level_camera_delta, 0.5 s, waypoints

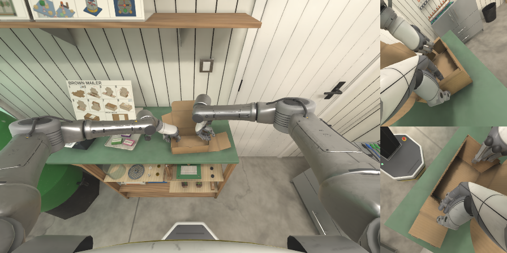R 123 612 470, 69 72 -1, -72 69 -4, 14, tips 16 35 134, 25 65 135, 7 66 135, -11 65 131. L -102 650 463, 2 100 9, -99 3 -10, 12, tips 16 -32 133, 16 -73 134, 7 -49 66, -11 -46 61. Base. Head 0 48. Camera 695, 0 74 67, 100 0 0

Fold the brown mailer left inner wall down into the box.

R501503499500500500505t500500500i502510503m500500500r500505501 L501493500513501534501t500501500i500499500m500500501r500500500 B500500500
